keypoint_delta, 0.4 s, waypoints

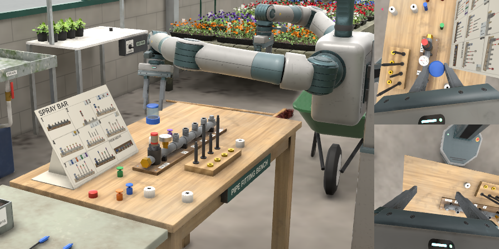R 329 573 2499, 0 100 0, -44 0 -90, 128. L -131 640 2193, -8 96 -27, -97 -2 22, 49. Base. Camera 842, 0 31 95, 100 0 0

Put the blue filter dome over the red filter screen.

R500500499501501501501501501 L482482386578501458539499558 B500500500
